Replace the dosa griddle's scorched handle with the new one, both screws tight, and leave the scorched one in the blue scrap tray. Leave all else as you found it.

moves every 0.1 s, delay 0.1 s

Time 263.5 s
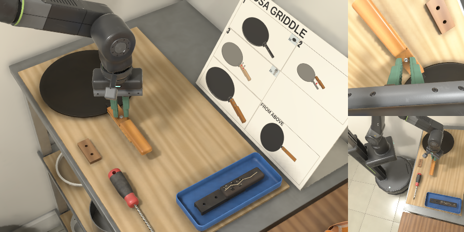C548 R466734470499600500400499496014e395620449

R499496499500456500540
R500499500500446500540
R499499500500445500540
R498499500501444500520
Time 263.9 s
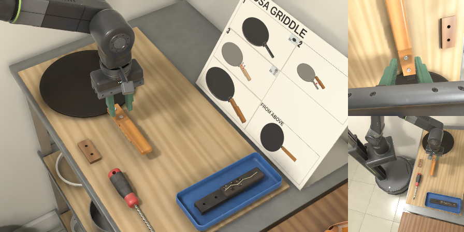C548 R466731470500600500416500446044e393619449

R498499499501444500500
R499499499500444500500
R499499500500444499500
R499500500500444499500
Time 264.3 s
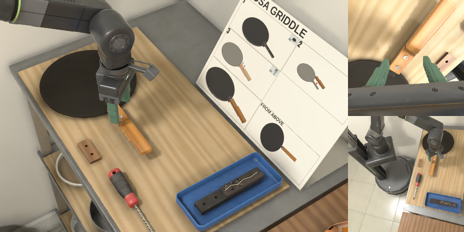C548 R466731470499600500482500402064e393619449

R499499500500444500500
R499499500500444500500
R499499500500444500500
R498499499500444500500
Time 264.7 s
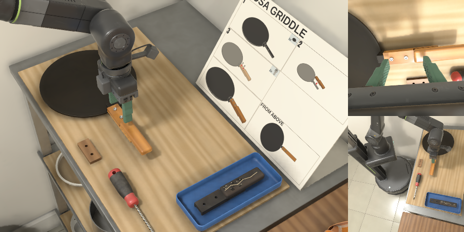C548 R466731470500600500560501420064e393619449

R498499498499447500500
R497497492494463501500
R496496485488479502500
R496495481485488503500
